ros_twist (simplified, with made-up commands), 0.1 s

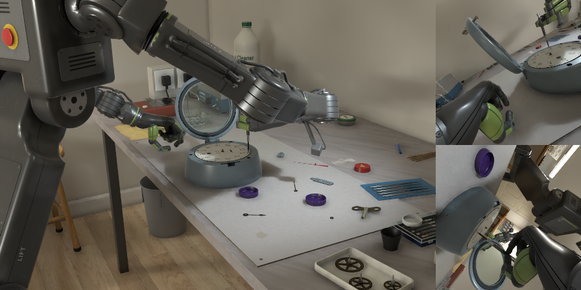R 463 -203 152, 39 91 -15, -92 38 -7, 0, tips 18 36 107, 19 52 108, 7 45 63, -10 43 56, -22 42 51. L 449 44 25, 16 -34 -93, -83 47 -31, 3, tips 17 -34 107, 18 -60 107, 6 -43 74, -10 -40 66, -21 -39 59. Base. Camera -638 -989 554, 74 59 -33, 61 -79 -4

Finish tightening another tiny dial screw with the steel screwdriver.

right_twist: {linear: {x: -0.012, y: 0.004, z: -0.002}, angular: {x: 0.00, y: 0.00, z: 0.00}}
right_gripper: {position: 0.000}
right_thumb: {thumb_x: 0.000, thumb_y: 0.000, thumb_z: 0.000}
right_index: {index_x: 0.000, index_y: 0.000, index_z: 0.000}
right_middle: {middle_x: 0.000, middle_y: 0.000, middle_z: 0.000}
right_ring: {ring_x: 0.000, ring_y: 0.000, ring_z: 0.000}
right_little: {little_x: 0.000, little_y: 0.000, little_z: 0.000}
left_twist: {linear: {x: 0.000, y: 0.000, z: 0.000}, angular: {x: 0.00, y: 0.00, z: 0.00}}
left_gripper: {position: 0.003}
left_thumb: {thumb_x: 0.000, thumb_y: 0.000, thumb_z: 0.000}
left_index: {index_x: 0.000, index_y: 0.000, index_z: 0.000}
left_middle: {middle_x: 0.000, middle_y: 0.000, middle_z: 0.000}
left_ring: {ring_x: 0.000, ring_y: 0.000, ring_z: 0.000}
left_little: {little_x: 0.000, little_y: 0.000, little_z: 0.000}
cmd_vel: {linear: {x: 0.000, y: 0.000}, angular: {z: 0.00}}
